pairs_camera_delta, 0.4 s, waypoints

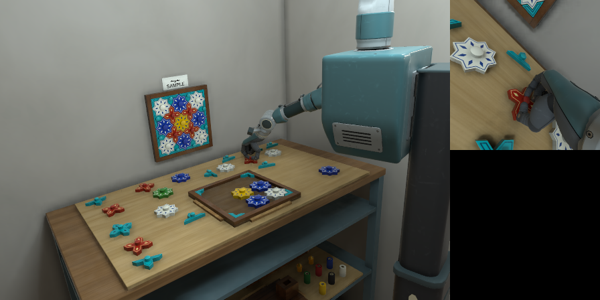R 119 45 1557, 8 95 31, -69 -17 70, 4, tips 18 32 105, 18 60 107, 6 43 70, -10 40 63, -21 39 56. Base. Camera 580, -8 -94 -33

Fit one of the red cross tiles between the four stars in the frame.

position x=-1 y=-16 z=-7 rotation rx=-0.1 ry=-0.9 rz=-0.6 grip=-4 thumb thumb_x=+0 thumb_y=+7 thumb_z=-2 index index_x=+1 index_y=-7 index_z=-3 middle middle_x=+0 middle_y=+0 middle_z=-5 ring ring_x=+0 ring_y=+0 ring_z=-4 little little_x=+1 little_y=+1 little_z=-3
